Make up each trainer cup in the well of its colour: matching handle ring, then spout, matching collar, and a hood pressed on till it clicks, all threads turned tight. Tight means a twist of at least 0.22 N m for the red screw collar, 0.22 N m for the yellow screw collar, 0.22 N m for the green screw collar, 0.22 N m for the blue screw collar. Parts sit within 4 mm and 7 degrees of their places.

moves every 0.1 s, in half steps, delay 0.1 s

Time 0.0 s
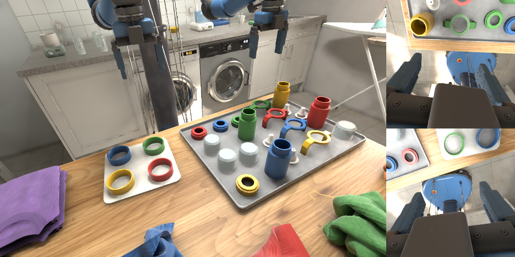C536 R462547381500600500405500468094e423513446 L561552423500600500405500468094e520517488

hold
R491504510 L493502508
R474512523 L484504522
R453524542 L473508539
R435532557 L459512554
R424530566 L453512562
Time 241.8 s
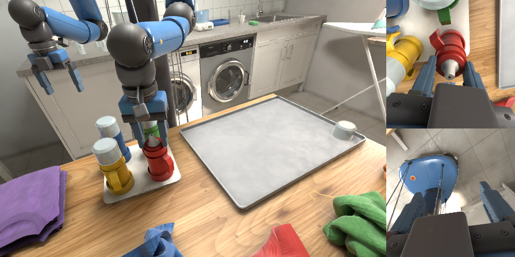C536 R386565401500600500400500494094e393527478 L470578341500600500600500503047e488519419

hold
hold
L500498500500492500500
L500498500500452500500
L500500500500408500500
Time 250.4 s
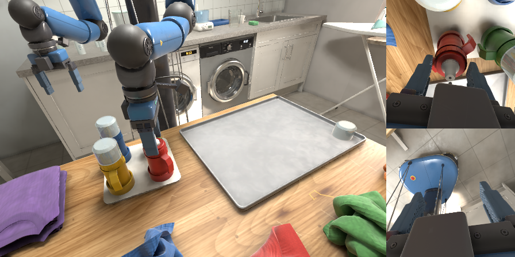C536 R386565401500600500400500494094e393527478 L470579341500600500494500600059e488519419

L502500501500500500460
L501502503500500500490
L501512503500500500490
L500524504502502501490
L502534505
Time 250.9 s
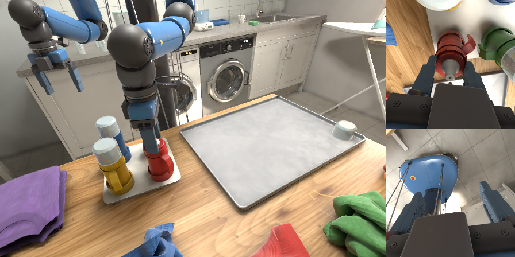C536 R386565402500600500400500494094e393527478 L470579341500600499494501600047e488519419

L502542508
L502544508
hold
hold
hold
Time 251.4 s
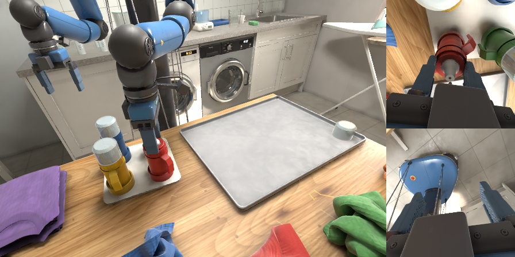C536 R386565402500600500400500494094e393527479 L470579341499600499495501600047e488519418

hold
L502544508503528499500
L502544508501558498500
L502544508501570498500
L501544507503572499500
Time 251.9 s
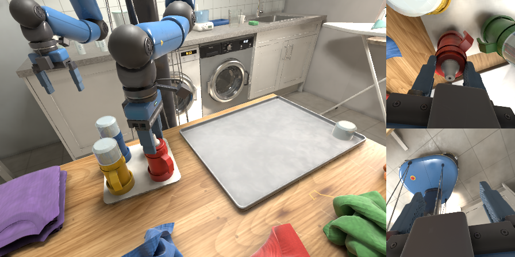C536 R386565402500600500400500494094e393527479 L470579341500600499522501597047e488519419

L501544507503570499500
L502544508502570501500
L502544508502572501500
L501544507503572499500
L501544507503572499500
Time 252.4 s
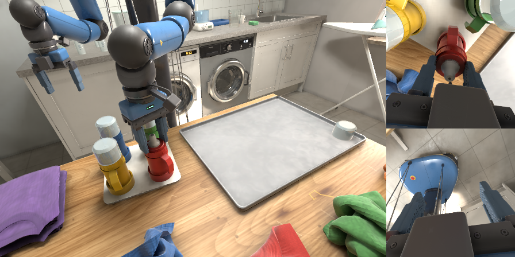C536 R386565402500600500400500494094e393527478 L470579341501600499578500563047e488519419

L501544507504572502500
L502544508504572500500
L502544508504568500500
L502544508504544500500
hold
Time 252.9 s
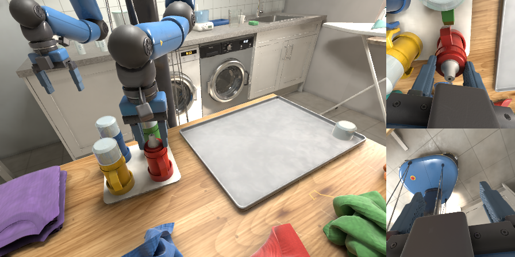C536 R386565402500600500400500494094e393527478 L470579341500600498600500506047e488519419

hold
L503522504
L502504501504504500519
L500500500
L500498500
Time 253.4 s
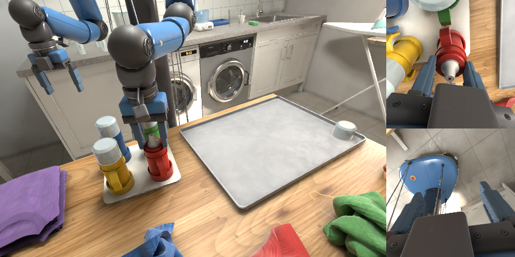C536 R386565401500600500400500494094e393527478 L470579341500600499600500503047e488520419

hold
L501500503
hold
L500498500
L503482499
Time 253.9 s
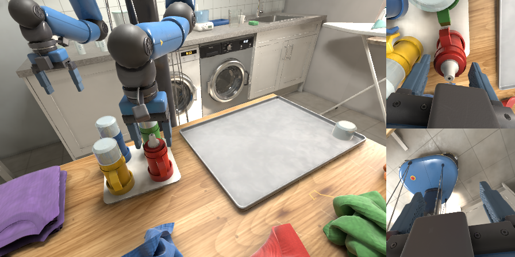C536 R386565402500600500400500494094e393527478 L470579341500600500600500502066e488519419

L506462501500498500505
L519440503500494500500
L534430509500490500500
L558450515500484500500
L581480518502480501500
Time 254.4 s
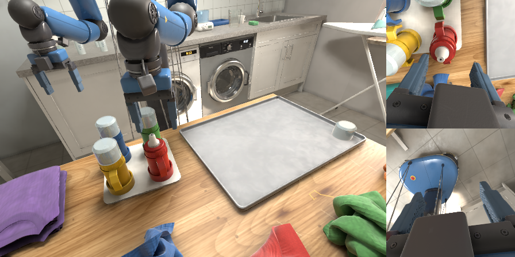C536 R386565401500600500400500494094e393527478 L474567342500600499600500506071e490520420

L596496519503476499500
L601500522501472498500
L601502522500472500500
L601502522500474500500
L601502522501474498500
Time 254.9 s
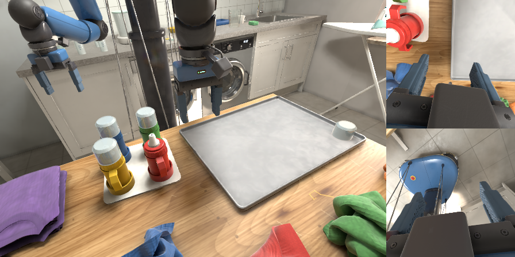C536 R386565401500600500400500494094e393527478 L500564348499600500595501530071e499523426

L603502523501472498500
L603504523501472498500
L601502522500472500500
L602502521500474500500
L602502521501474498500
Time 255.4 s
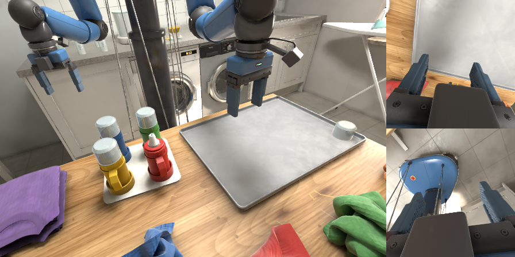C536 R386565401500600500400500494094e393527478 L531564354499600500583501556071e508524429

L601502522501472498500
L601500522501472498500
L601500522501474498500
L601502522498474499500
L602502521498472499500
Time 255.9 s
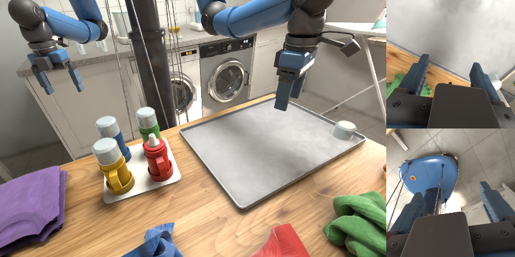C536 R386565401500600500400500494094e393527478 L560565360500600500566500575071e518521428

L603500523501472498500
L601500522501474498500
L601500522500472500500
L601500522500472500500
L601500522499474497500
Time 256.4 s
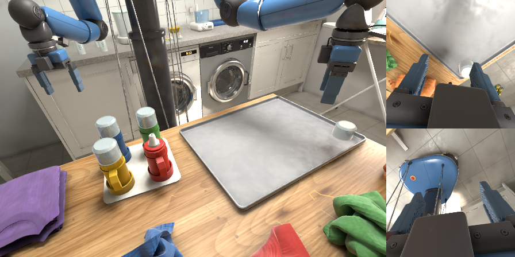C536 R386565401500600500400500494094e393527478 L588566367499600500543500590071e532515425

L600500521499474497500
L595500521501474498500
L576500515501480498500
L551500511500486500500
L525498504
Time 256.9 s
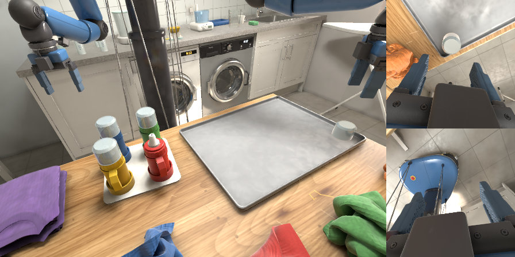C536 R386565401500600500400500494094e393527478 L612566372500600500523500597071e549503421

L506498501
L498500499499500497500
hold
hold
R500500500
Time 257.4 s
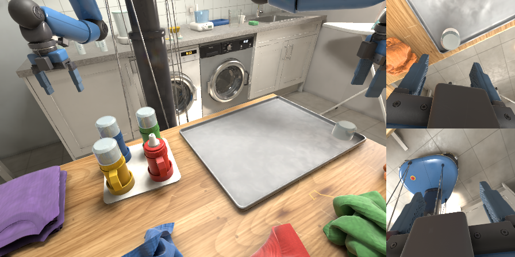C536 R386565401500600500400500494094e393527478 L615566372500600500520500598071e551501421

R500508500e500508500 L500508500e500508500
R500522500e500522500 L500522500e500522500
R500536500e500536500 L500536500e500534500
R500546500e501540503 L500546500e501540498
R500550500e501540503 L500548500e501540498
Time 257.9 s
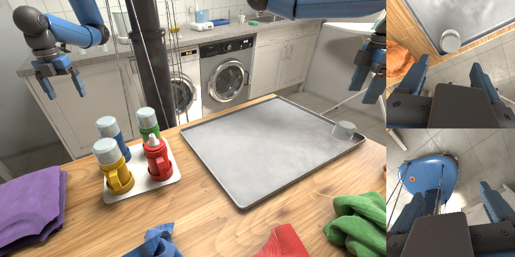C536 R386571401500600500400500494094e393531479 L615572372500600500520500598071e551505421

R499546502e501540503 L500546500e500540500
R499540502e500540500 L499540502e500540500
R500538500e500540500 L499538502e500540500
R500536500e500540500 L500536500e500538500
R500536500e500540500 L498536499e501538498
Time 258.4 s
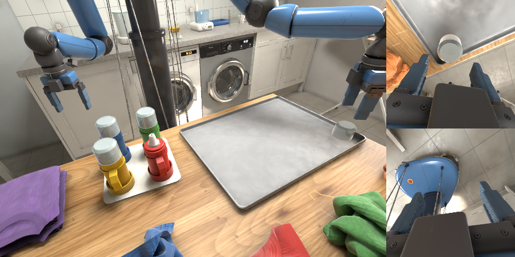C536 R386583401500600500400500494094e393543479 L615584372500600500520500598071e552517421

R500536500e500540500 L498536499e500538500
R500530500e499540497 L500530500e500540500
R500514500e499528497 L500514500e500528500
hold
hold
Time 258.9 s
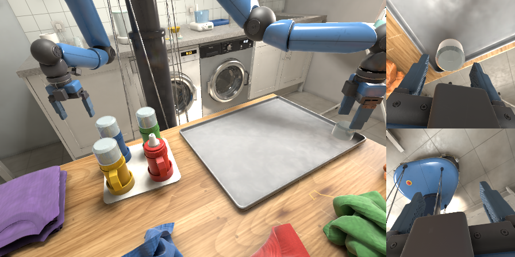C536 R386590401500600500400500494094e393553478 L615591372500600500520500598071e551527421

hold
hold
L500510500
L500520500
L500528500
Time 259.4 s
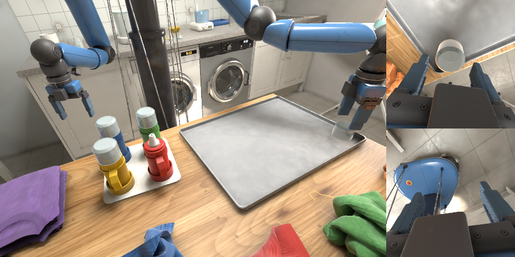C536 R386590401500600500400500494094e393553478 L615593372500600500520500598071e551527421

L500532500
L500530500
L500526500
L500518500
L500508500500500500477
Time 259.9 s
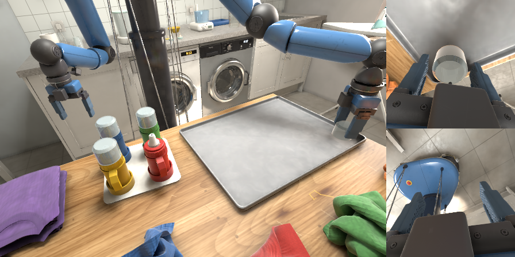C536 R386590401500600500400500494094e393553478 L615601372500600500520500598071e553525420

L500504500
hold
hold
hold
hold
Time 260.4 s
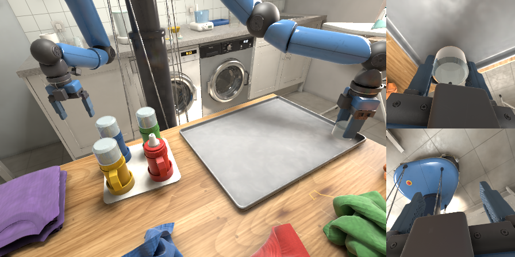C536 R386590401500600500400500494094e393553478 L615602372500600500520500598053e553524419

hold
hold
L499500502500500500496
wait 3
R500496500 L500496500
R500482500e500484500 L500484500e500482500
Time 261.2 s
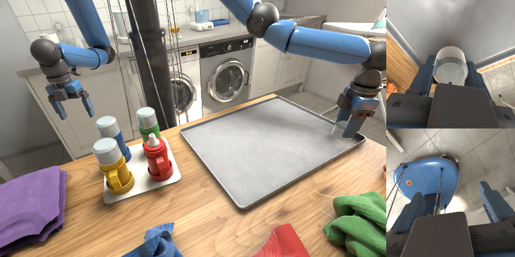C536 R386590401500600500400500494094e393553478 L615602372500600500520500598052e553524420

R500466500e500466500 L498466499e501464498
R499454502e500458500 L500452500e500458500
R499450502e499460497 L499448502e497462501
R500452500e499460497 L499452502e499462502
R500462500e500460500 L500460500e500458500
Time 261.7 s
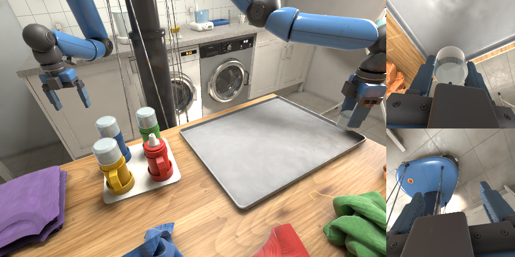C536 R386579402500600500400500494094e393544478 L615591372500600500520500598051e553517420

R500474500e500458504 L500472500e504454497
R500488500
hold
hold
L501498498
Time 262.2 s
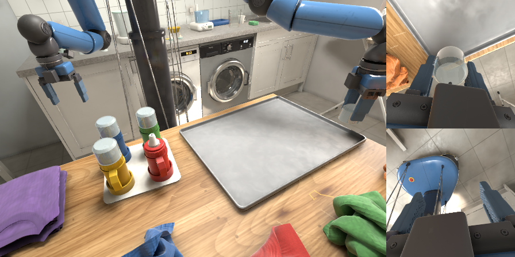C536 R386575402500600500400500494094e393537478 L615586372500600500520500598051e553509420

hold
L496496498
L478492495500498500500
L455488492500496500500
L428484487500494500500
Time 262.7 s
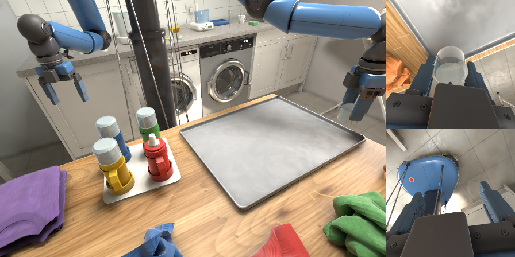C536 R386574401500600500400500494094e393537478 L611585371500600500519500598051e551511420

L406482481500490500500
L396482479500488500500
L396482479501490503500
L396484479501490503500
L395484476502490501500
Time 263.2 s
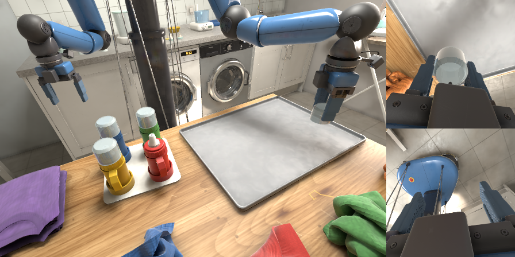C536 R386575401500600500400500494094e393537478 L585580366500600500510500599051e533525425

L395484476502490501500
L396482479499488502500
L394482478499488502500
L394484478501490503500
L396484479502490501500
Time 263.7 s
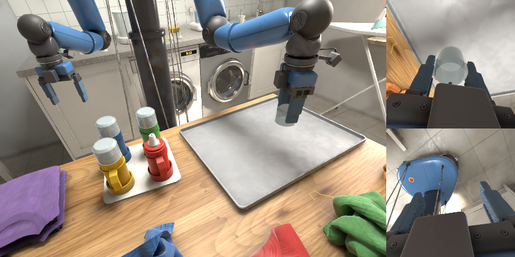C536 R386575401500600500400500494094e393537478 L556575360501600500500500600051e518531428

L397482477500488500500
L395484476499488502500
L395484476499490502500
L396482479502490501500
L396482479502490501500
